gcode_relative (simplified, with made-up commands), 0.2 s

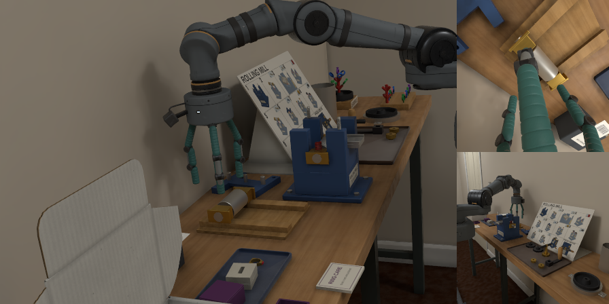R 633 288 87, 0 -1 -100, -100 2 0, 98. Base. Camera 82 1393 511, 41 -87 -28, -91 -39 -12

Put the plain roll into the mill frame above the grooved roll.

G91 G1 X-0.2 Y0.3 Z-10.2
